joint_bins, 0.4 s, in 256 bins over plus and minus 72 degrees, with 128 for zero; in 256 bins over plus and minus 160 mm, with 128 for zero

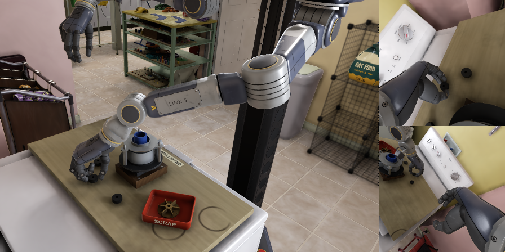R joints 80 93 -82 99 100 -61 -10, 484 -325 273, 0 0 -100, 88 47 0, 46, tips 15 17 124, 23 77 125, 6 77 125, -10 40 66, -22 39 59. L joints 5 74 -103 50 78 -34 12, 625 -49 41, 0 0 -100, -76 64 0, 22, tips 15 -28 125, 24 -65 126, 6 -65 125, -10 -40 66, -21 -39 59. Torso joints 723. Base. Camera 913 550 567, -64 -59 -49, -71 70 7

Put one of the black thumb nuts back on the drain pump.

128 128 128 128 128 128 128 122 128 128 128 128 128 128 128 128 128 128 128 128 128 128 128 128 127 128 128 128 128 128 8 129 122 126 127 130 127 128 129 127 128 128 126 128 128 126 128 128 128 128
